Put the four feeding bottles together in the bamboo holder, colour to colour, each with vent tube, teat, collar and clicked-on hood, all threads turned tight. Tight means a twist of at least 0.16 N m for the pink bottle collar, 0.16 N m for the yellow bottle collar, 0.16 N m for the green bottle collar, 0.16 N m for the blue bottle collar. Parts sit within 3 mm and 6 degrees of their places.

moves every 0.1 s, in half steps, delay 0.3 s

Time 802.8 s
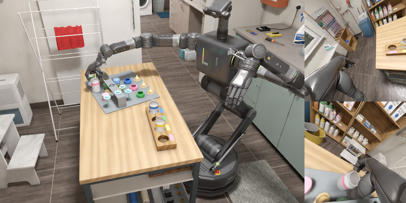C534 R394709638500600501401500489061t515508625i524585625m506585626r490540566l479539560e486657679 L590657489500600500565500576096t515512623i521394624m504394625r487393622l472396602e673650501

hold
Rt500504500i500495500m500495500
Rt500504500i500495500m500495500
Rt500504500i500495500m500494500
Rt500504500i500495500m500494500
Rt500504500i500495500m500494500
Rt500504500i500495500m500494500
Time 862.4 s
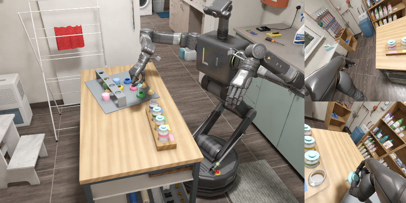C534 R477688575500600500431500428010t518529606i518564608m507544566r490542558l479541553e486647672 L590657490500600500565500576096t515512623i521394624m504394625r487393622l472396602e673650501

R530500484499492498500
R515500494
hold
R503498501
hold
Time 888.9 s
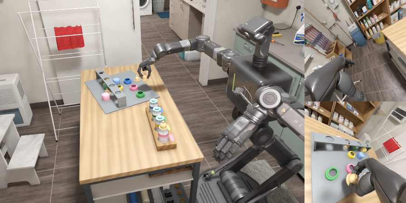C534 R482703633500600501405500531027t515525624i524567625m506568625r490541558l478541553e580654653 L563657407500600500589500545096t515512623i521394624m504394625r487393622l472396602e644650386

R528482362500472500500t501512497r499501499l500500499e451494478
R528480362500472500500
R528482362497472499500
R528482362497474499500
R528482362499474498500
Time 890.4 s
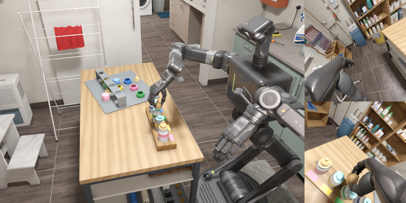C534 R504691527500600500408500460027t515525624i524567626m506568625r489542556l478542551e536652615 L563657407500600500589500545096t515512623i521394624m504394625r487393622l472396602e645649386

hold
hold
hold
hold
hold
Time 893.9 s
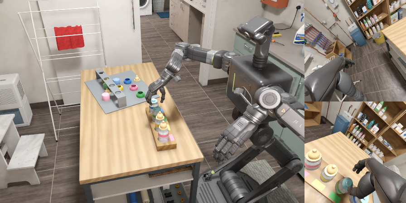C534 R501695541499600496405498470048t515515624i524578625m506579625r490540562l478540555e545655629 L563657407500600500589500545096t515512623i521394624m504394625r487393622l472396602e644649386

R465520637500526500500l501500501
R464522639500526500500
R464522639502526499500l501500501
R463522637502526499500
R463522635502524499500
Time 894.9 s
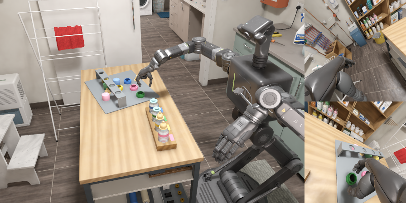C534 R482707613500600498401500516049t515514624i524579625m506579625r490540566l479539559e574655651 L563657407500600500589500545096t515512623i521394624m504394625r487393622l472396602e645649386

R463522635502526499500e482502492
R463520635503526501500e469504486
R463518631503526501500e458506479
R466520626503524501500
R473516600503520501500
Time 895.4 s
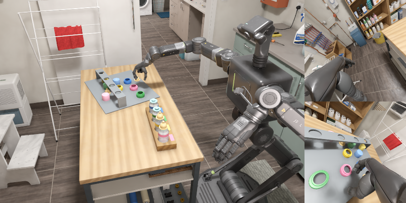C534 R473713647500600498407501537049t515514624i524579625m506579625r490540566l479539559e573656650 L563657407500600500589500545096t515512623i521394624m504394625r487393622l472396602e645650386

R482510566502514499500
R488504536
R493500515503504501500
R498498505
hold
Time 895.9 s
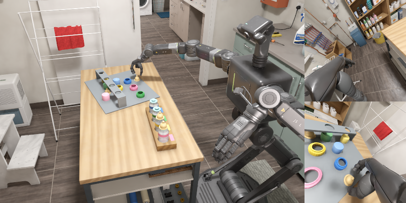C534 R466717673500600499415501553049t515514624i524579625m506579625r490540566l479539559e563659644 L563657407500600500589500545096t515512623i521394624m504394625r487393622l472396602e645649386

R500498500500500500500
hold
hold
hold
hold
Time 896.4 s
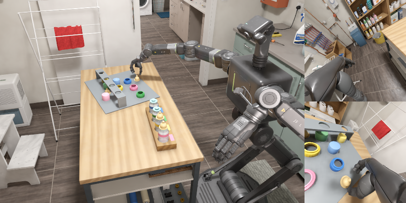C534 R465718677500600500417500555049t515514624i524579625m506579625r490540566l479539559e561659643 L563657407500600500589500545096t515512623i521394624m504394625r487393622l472396602e645649386

hold
R500496494
hold
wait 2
R499518498
R499536498
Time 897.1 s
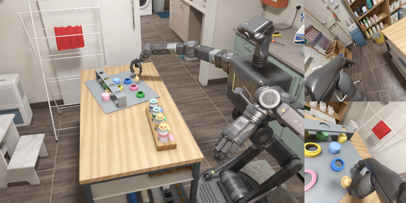C534 R465718676500600500416500555049t515514624i524579625m506579625r490540566l479539559e561659643 L563657407500600500589500545096t515512623i521394624m504394625r487393622l472396602e644649386

R499546496
R499540498
R499536498
R502530499
R501518497
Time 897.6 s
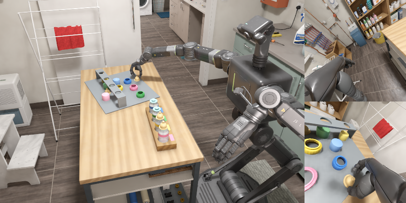C534 R465724676500600500416500555049t515514624i524579625m506579625r490540566l479539559e560661642 L563657407500600500589500545096t515512623i521394624m504394625r487393622l472396602e644649386

hold
R500498500
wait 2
Rt500505500i500495500m500495500
hold
Rt500505500i500495500m500495500
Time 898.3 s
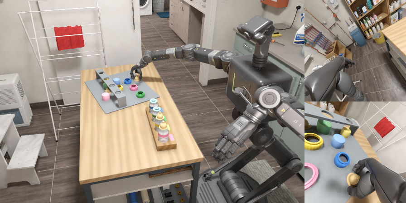C534 R465730676500600500416500555049t515514624i524579625m506579625r490540566l479539559e558664640 L563657407500600500589500545096t515512623i521394624m504394625r487393622l472396602e644649386

Rt500504500i500495500m500495500
Rt500504500i500495500m500495500
Rt500504500i500495500m500495500
Rt500504500i500495500m500495500
Rt500505500i500495500m500495500
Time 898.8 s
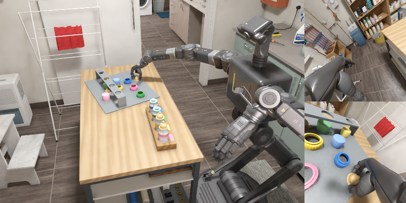C534 R465730676500600500416500555038t515520624i524573625m506573625r490540566l479539559e558664640 L563657407500600500589500545096t515512623i521394624m504394625r487393622l472396602e644649386

Rt499500500i500495500m500500499
Rt500502500i500499500m500498500
Rt500507498i499498499m500497498r500500499
Rt501511498i499498499m500495499r500500497l500500497
R499482498500498500500i499497499
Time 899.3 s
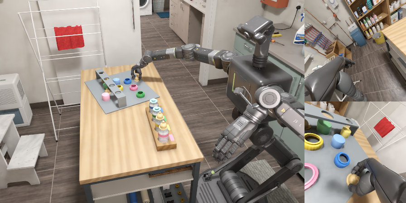C534 R465730676500600500416500555030t515522625i524566626m506568625r490540566l479539559e558664640 L563657407500600500589500545096t515512623i521394624m504394625r487393622l472396602e644649386

R499454498500494500500i499496499m500495499r500500497
R505424483500488500500m500494498r500500497l501501498
R513404455500482500500l501501498
R522410421500478500500i500496499r500500497l501501498
R530436391500476500500t501510498i500495499r500500497l500500498
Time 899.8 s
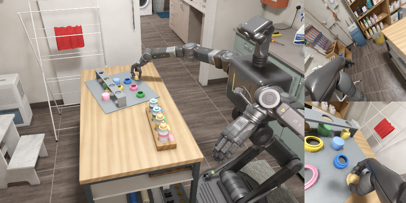C534 R465724676500600500415500553028t515524624i523566625m506568626r490540563l479539556e559663641 L563657407500600500589500545096t515512623i521394624m504394625r487393622l472396602e644649386

R535460370500476500500t501511498m500493498l500500498
R538472360499478498500t501512497i499495499r500501497l500500498
R537474358499478498500l500501498
R538476360499478498500
R536476361497478499500r500501499
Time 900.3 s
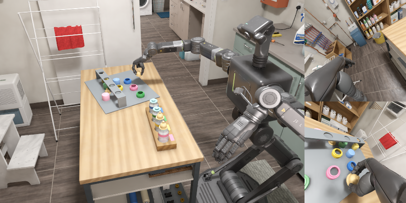C534 R471708653499600501407499536027t515524625i524565625m506568625r490540559l479540553e572656649 L563657407500600500589500545096t515512623i521394624m504394625r487393622l472396602e644649386

R538476360497476499500
R536478361499476498500
R535476359499478498500r500501499
R535476359497478499500e461494482
R538476360497478499500
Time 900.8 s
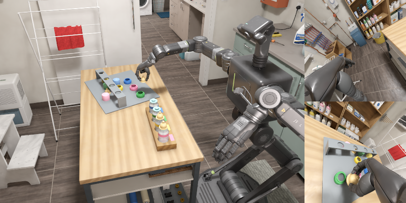C534 R481702619499600501402499518027t516524624i524566625m506568626r490542557l478541551e575655651 L563657407500600500589500545096t515512623i521394624m504394625r487393622l472396602e644649386

R538476362499478498500
R537476363499478498500
R537476363499478498500
R537476363499478498500
R537478363500478500500e426488440
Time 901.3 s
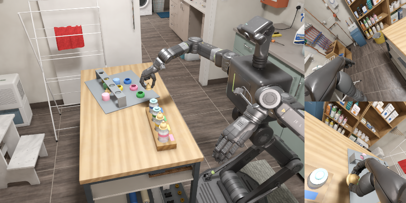C534 R490696584500600500400500499027t516524624i524566625m506568626r490542556l478541551e566654647 L563657407500600500589500545096t515512623i521394624m504394625r487393622l472396602e644650386

R535482365500476500500e425490430
R530494386500478500500e438494436
R521512424499484498500t500511498
R512514457497490499500t500509498i500496499m499494498
R506514481497494499500t500508498
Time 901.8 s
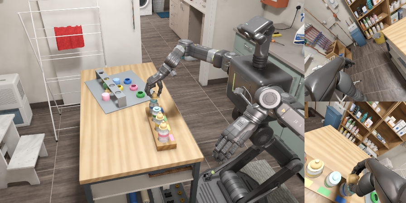C534 R499691550500600501402500480027t516524624i524566625m506568626r490542556l478541551e548652632 L563657407500600500589500545096t515512623i521394624m504394625r487393622l472396602e644650386

R502506495
R502502499i499497499
Rm500495498
hold
hold
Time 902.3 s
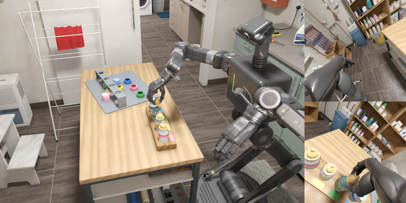C534 R501694542500600500404500473027t515524624i524565625m506568626r490542556l478541551e542654626 L563657407500600500589500545096t515512623i521394624m504394625r487393622l472396602e644650386

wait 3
R500500504
hold
R500500504
hold
hold
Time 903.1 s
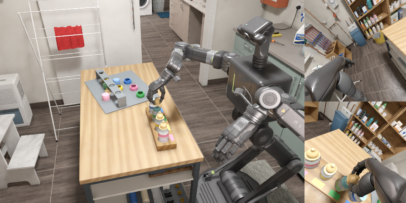C534 R501694542501600500404500473027t515524624i524565625m506568625r490542556l478541551e543654626 L563657407500600500589500545096t515512623i521394624m504394625r487393622l472396602e644650386

hold
R502514499497500503500
R502530499495500504500
R502538499
R501532502
R501528502
R501524502
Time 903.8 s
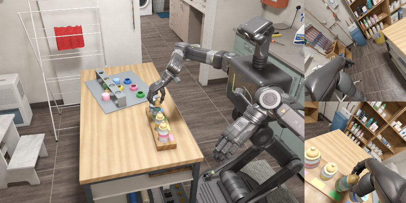C534 R502697542499600498404499473027t515524624i524565625m506568625r490542556l478541551e543655627 L563657407500600500589500545096t515512623i521394624m504394625r487393622l472396602e644650386

R501514502
R501504502499500503500
R501500502
hold
hold
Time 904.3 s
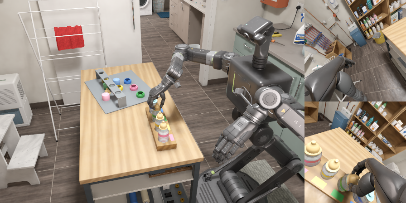C534 R502704542499600498404498473027t515524624i524565625m506567625r490542556l478541551e544658627 L563657407500600500589500545096t515512623i521394624m504394625r487393622l472396602e644650386

Rt500504500i500498500m500497500
R498498501t500499500i500499500m500499500
R500496500i500501500m500501500
R501492502t500499500i500502500m500502500
R501470502500502500500t500499500i500503500m500503500
R497448510500506500500t500497500i500503500m500503500
R483452545500514500500t500492500i500511500m500509500r500500503l500499502
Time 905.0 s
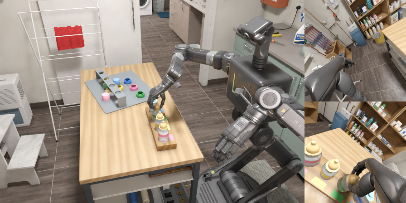C534 R502703542498600497404497473029t515522624i524566625m506568626r490542556l478541551e544659627 L563657407500600500589500545096t515512623i521394624m504394625r487393622l472396602e644650386

R469480588501522497500t500487500i500515500m500513500r500499504l500498505
R458508618501526497500i500514500m501513500r500497504
R456526627502526499500r500499505
R454536630502526499500i500504500l501500502
R456538627502524499500r500500504e557500545
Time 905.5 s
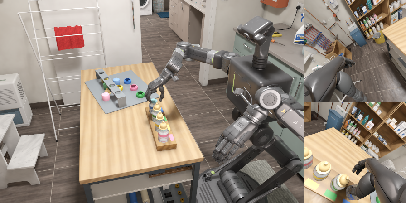C534 R499696550498600498402498482047t515515624i524577625m506578626r490542559l478540553e547655631 L563657406500600500589500545096t515512623i521394624m504394625r487393622l472396602e644650386

R454538628500524500500l500500502e552498536
R455536626500524500500r500500502l500500502
R456538627502526499500
R455538626502524499500r500500501
R454540624502524499500
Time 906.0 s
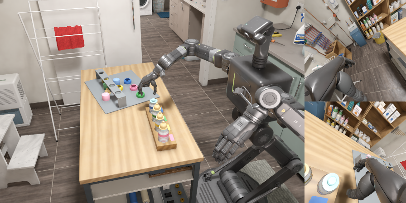C534 R487704581499600499400499503062t515508624i524585625m507586626r490540565l479539557e561656644 L563657407500600500589500545096t515512623i521394624m504394625r487393622l472396602e644650386

R459542613500524500500
R470542581500520500500l500500501
R483538547503514501500
R492526520503508501500
R497512510
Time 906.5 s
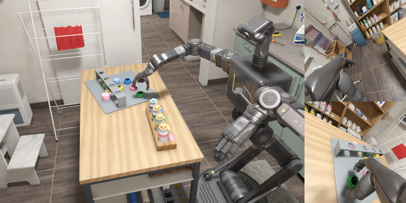C534 R476714612500600500403500524062t515508624i524586625m507586626r490540566l479539559e568658647 L563657407500600500589500545096t515512623i521394624m504394625r487393622l472396602e644650386

R497504503500502500500
hold
hold
hold
hold
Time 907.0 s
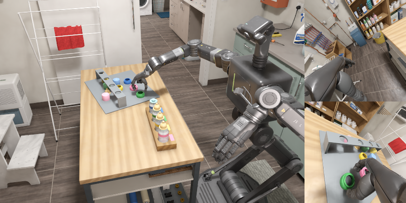C534 R474720619500600500405500531062t515508624i524586625m507586626r490540566l478539560e567659647 L563657407500600500589500545096t515512623i521394624m504394625r487393622l472396602e644650386

hold
R501498497
R500498496
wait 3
R500510500t500497500i500503500m500503500
R500524500t500494500i500506500m500506500
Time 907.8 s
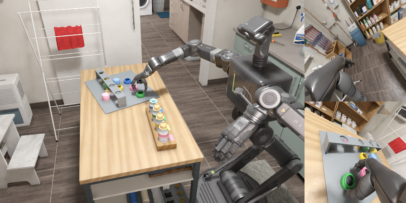C534 R474720618500600500405500531062t515508624i524586625m507586626r490540566l478539560e567659647 L563657407500600500589500545096t515512623i521394624m504394625r487393622l472396602e644650386

R500532500
R500532500
R500530500
R502528499
R500516500
R500506500
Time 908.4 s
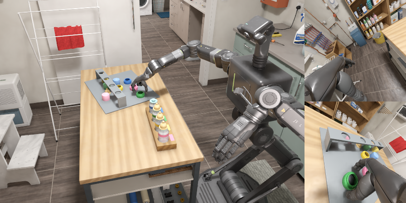C534 R474725619500600500405500531073t515503624i524591625m507591626r490540566l478539560e566660646 L563657407500600500589500545096t515512623i521394624m504394625r487393622l472396602e644650386

hold
hold
Rt500505500i500495500m500495500
hold
Rt500505500i500495500
Rt500505500i500495500m500495500
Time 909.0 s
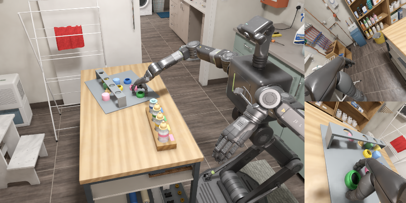C534 R474730618500600500405500531074t515502624i524591625m507591626r490540566l478539560e566661646 L563657407500600500589500545096t515512623i521394624m504394625r487393622l472396602e644650386

Rt500505500i500495500m500495500
Ri500495500m500495500
Rt500504500i500495500m500495500
Rt500504500i500495500m500494500
Rt500499500i500495500m500499500
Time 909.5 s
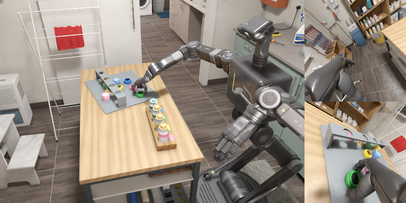C534 R474730618500600500405500531057t515510624i524583625m506583626r490540566l478539560e566661646 L563657407500600500589500545096t515512623i521394624m504394625r487393622l472396602e644650386

Rt500506500i499498500m500497499l501500499
Rt501520498i499493499m500492498r500500498l501500498
Rt502532494i499488498m499487496r500500497l501500497
R500482500500496500500t502533493i499485498m499485496
R500454500500490500500t503533492i498483497m499483495r500500497l500500497
R505420485500478500500m500482495r500500497
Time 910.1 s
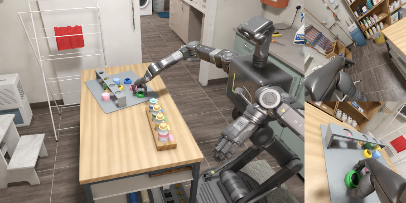C534 R474729619500600500405500531051t515512625i524579626m506580626r490540565l479539559e566661646 L563657407500600500589500545096t515512623i521394624m504394625r487393622l472396602e644650386

R514400458500462500500l500500498
R528400426500452500500t502532492r500500497l501501498
R538422396500450500500
R544440377500450500500r499501497l500501498e490484495
R545448368499450498500
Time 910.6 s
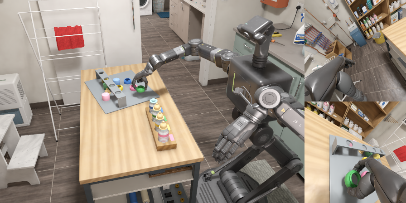C534 R476714614500600500401500513050t515514624i523578626m506579625r491540561l479540555e569658648 L563657407500600500589500545096t515512623i521394624m504394625r487393622l472396602e644650386

R546452370499452498500
R547454367499452498500r500501498l500501498
R546452370499452498500
R546452370499452498500
R548454369498452501500r500502499e443484457
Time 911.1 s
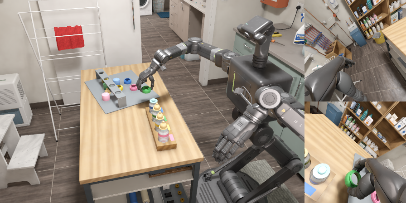C534 R487699583500600501404500471050t515514624i523578626m506579625r490541558l479541553e566655647 L563657407500600500589500545096t515512623i521394624m504394625r487393622l472396602e644650386

R548458369498452501500
R540472389500456500500
R527494424499464498500
R515508460499476498500
R508510480497486499500
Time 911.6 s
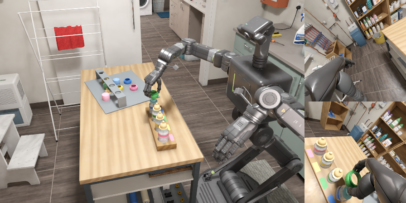C534 R498688550499600501425500434050t515514624i523578626m506579625r490543556l478542551e553652637 L563657407500600500589500545096t515512623i521394624m504394625r487393622l472396602e644650386

R504504492498494501500
hold
hold
hold
hold
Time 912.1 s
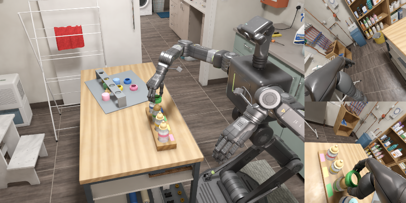C534 R502689542500600500436500423050t515514624i523578626m506579625r490543556l478542551e548653632 L563657407500600500589500545096t515512623i521394624m504394625r487393622l472396602e644650386

hold
R501500502
hold
R501500504t501532492i499483497m500483496
hold
hold
R501500502
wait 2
R500514500497500497500
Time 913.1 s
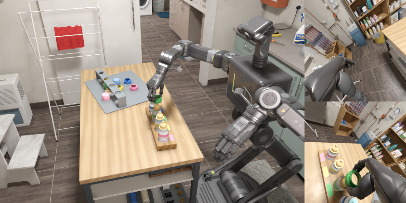C534 R502690542500600500436500423050t514514624i524578626m507580626r490543556l478542551e548653632 L563657407500600500589500545096t515512623i521394624m504394625r487393622l472396602e644650386

R502530499494500496500
R503540501495500498500
R501538502
R501536502
R500534500
R501530502t504532492
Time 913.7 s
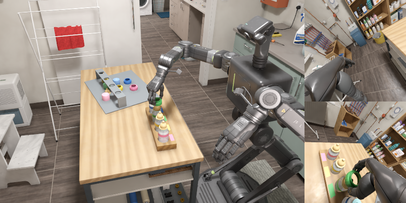C534 R502695542502600498436499423050t514514624i524578626m507580626r490543556l478542551e549655633 L563657407500600500589500545096t515512623i521394624m504394625r487393622l472396602e644650386

R501530502
R501526502
R501526502
R500514500
hold
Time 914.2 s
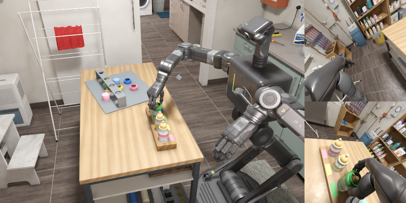C534 R502703542501600497436499423050t514514624i524578626m507580626r490543556l478542551e549658633 L563657407500600500589500545096t515512623i521394624m504394625r487393622l472396602e644650386

hold
hold
R499506503500524500500t505545485i497476494m499476492
R500506500500550500500t506549482i497474493m499474491
R500508500500580500500t506551480i497471492m499471490
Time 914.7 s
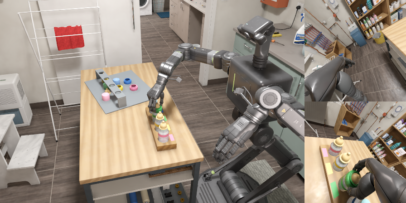C534 R502706542501600497436499423050t515514624i524578626m507580626r490543556l478542551e550660633 L563657407500600500589500545096t515512623i521394624m504394625r487393622l472396602e644650386

R500508500499600498500m499472491
R498508501500614500500
R498508501500622500500t507551480
R498508501500628500500e432512393
R500508500502628499500e435474388
